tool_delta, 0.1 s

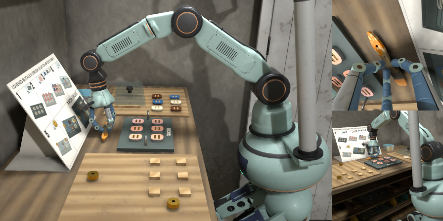R -203 516 1157, 17 98 -5, -53 14 84, 14, tips 0 -15 145, 16 9 146, -11 4 144. Base. Camera 539, 1 36 93, 100 -3 0

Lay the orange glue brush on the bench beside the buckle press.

R500500500500500500498t500498500i496498498m499504501
